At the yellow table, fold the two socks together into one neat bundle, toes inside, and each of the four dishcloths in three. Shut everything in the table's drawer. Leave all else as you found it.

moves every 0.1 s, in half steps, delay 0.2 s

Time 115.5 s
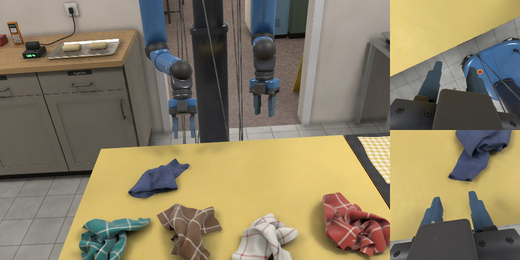C533 R476668494499584445400500501052e449626600 L548667522500597477424515563044e562624614

R496502486510500500500 L486536522482530490500
R494504488510500500506 L486538522480528490497
R494506488512500500500 L486540518478528490500
R496506488512500500506 L486542514478528488500
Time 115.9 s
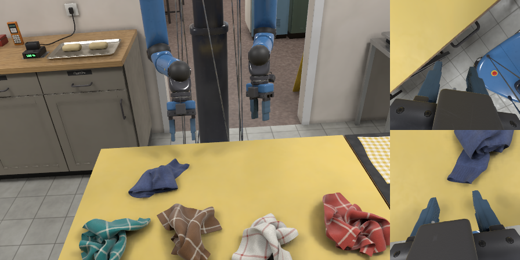C533 R475669491499588452400500501064e451627594 L545675526500594465442529576044e568621626

R496506486512500500500 L488546510480526486500
R496506486512500500503 L488548508480524486500
R496506486514500500500 L488552504480524486500
R496504484514500500503 L488556500478524484497
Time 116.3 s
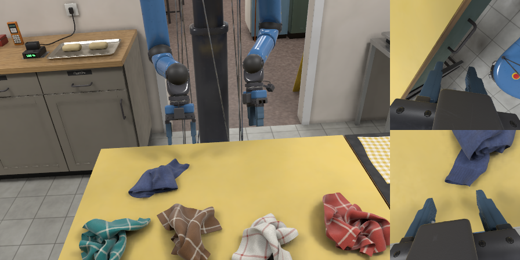C533 R474670489500591459400500501070e453626589 L543683529500588452460544580041e573618630

R496504484514500500500 L488560498478520484500
R494506484516500500500 L488566498476520484500
R494506484516500500500 L488572496476520484500
R496506484516500500504 L490572496476518484500
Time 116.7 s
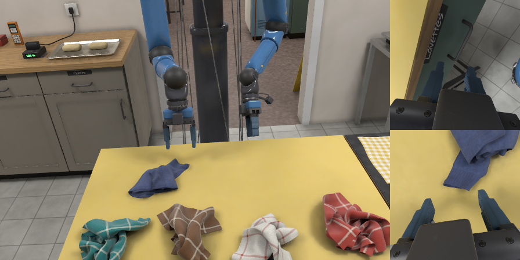C533 R473671486500595469400500501076e455625581 L540696529500579438480560577038e580618627

R496504486514500500500 L490558494480514486500
R498502490508500500500 L492538496486510490500
R498500496504500500500 L496518498
hold
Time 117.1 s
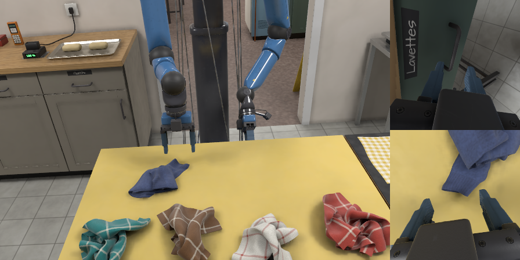C533 R472673482500598481400500501080e456623571 L538711528500567426498574567038e580621618

L502500500500500500500
hold
hold
hold
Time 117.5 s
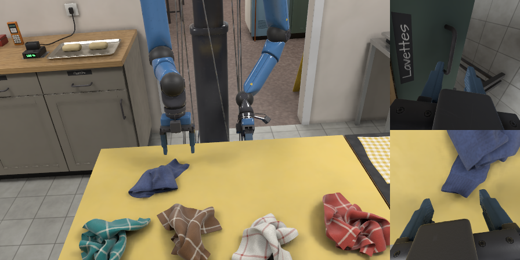C533 R472673482500599483400500501080e456623570 L537714528499564424501576564038e579622616

hold
R502500500
hold
R500500498
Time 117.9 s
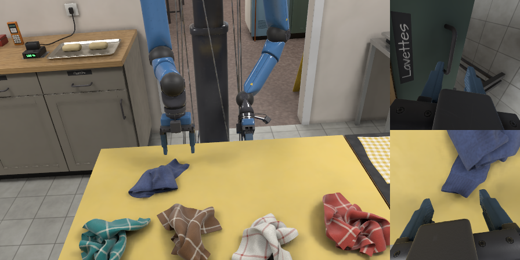C533 R472673481500598483400500501080e456623570 L537714528499565424501576565038e579622616

R500500498
hold
hold
L498504490
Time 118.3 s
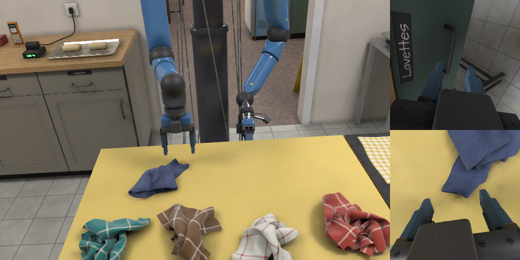C533 R472673481500599483400500501080e456623570 L537714528499565424501576565038e579622616

L498508478
L498512470
L500518466
L500518466
